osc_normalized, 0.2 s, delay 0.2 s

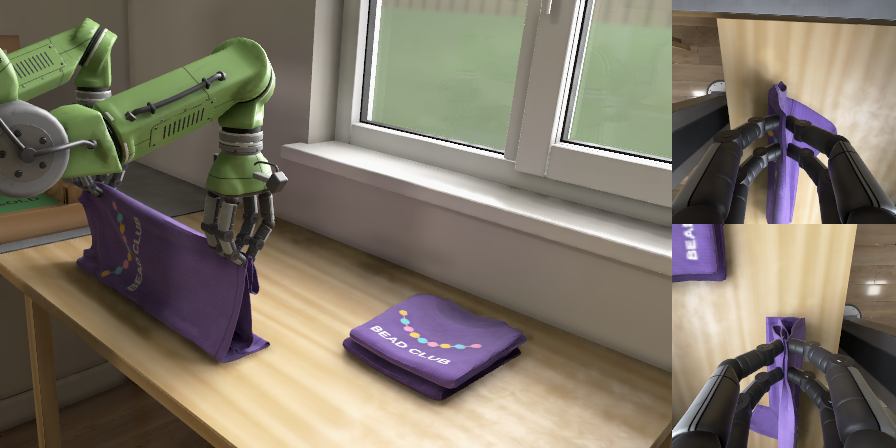R 326 -206 162, 0 0 -100, -100 0 0, 1, tips 18 -6 146, 18 11 147, -18 9 147, -18 -7 147. L 328 205 160, 0 0 -100, 100 0 0, 1, tips 18 6 147, 18 -11 147, -18 -8 147, -18 8 147. Base. Camera -237 -892 513, 71 63 -32, 68 -73 7

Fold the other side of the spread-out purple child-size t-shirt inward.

[0.062, 0.003, -0.052, 0.000, 0.000, 0.000, 1.00, 0.000, 0.000, 0.000, 0.000, 0.000, 0.000, 0.000, 0.000, 0.000, 0.000, 0.000, 0.000, 0.063, -0.001, -0.050, 0.000, 0.000, 0.000, 1.00, 0.000, 0.000, 0.000, 0.000, 0.000, 0.000, 0.000, 0.000, 0.000, 0.000, 0.000, 0.000, 0.000, 0.000, 0.000]
